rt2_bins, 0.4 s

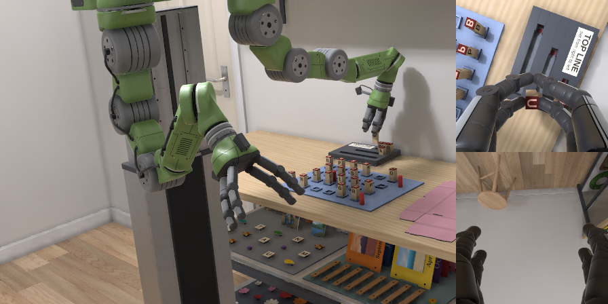R 566 -238 1083, 71 0 -71, 0 100 0, 126, tips 18 -74 147, 18 74 147, -18 74 147, -18 -74 147. L 16 749 915, -27 -13 -95, -37 93 -2, 0, tips 18 8 146, 18 -5 146, -18 -15 146, -18 16 146. Base. Camera 1406 -957 1518, -76 58 -28, 63 77 -10

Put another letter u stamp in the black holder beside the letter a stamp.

0 128 128 128 128 128 128 0 128 128 128 128 128 128 128 128 128 128 128 128 121 139 106 128 128 74 255 128 128 128 128 128 128 128 128 128 128 128 128 128 128 128
